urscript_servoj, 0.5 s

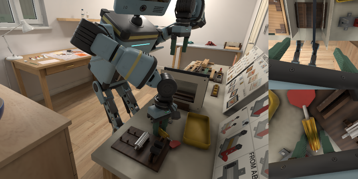R joints -42 140 48 91 -74 61 -125, 552 -293 13, -1 0 -100, -24 -97 0, 33. L joints 145 13 -86 94 -65 97 -97, 433 0 288, 0 0 -100, 0 -100 0, 110. Torso joints 370. Base. Camera 806 -724 421, -62 66 -42, 72 69 3
servoj([-0.7308, 2.4391, 0.8299, 1.5886, -1.2967, 1.0621, -2.1766]) # right
rq_move(179) # right
servoj([2.5305, 0.2282, -1.5031, 1.6352, -1.1290, 1.7007, -1.6884]) # left
rq_move(0) # left
set_torso([0.370])
set_base([0.000, 0.000, 0.0000])

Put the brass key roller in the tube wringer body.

servoj([-0.7245, 2.4376, 0.8306, 1.5911, -1.2937, 1.0671, -2.1772]) # right
rq_move(255) # right
